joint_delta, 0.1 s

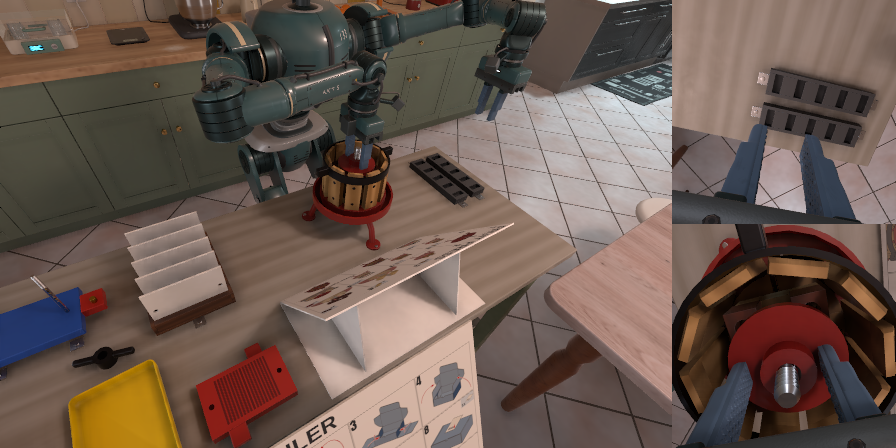R joints 98 30 -87 118 100 -93 6, 351 -68 207, 0 0 -100, 99 -14 0, 53. L joints 117 48 -102 92 109 -97 -53, 475 251 291, -1 -2 -100, -99 13 0, 28. Torso joints 379. Base. Camera 845 -563 677, -52 47 -71, 62 78 6

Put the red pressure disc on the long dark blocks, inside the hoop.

R500500500498501499499501 L500499500499500500499500 B500500500
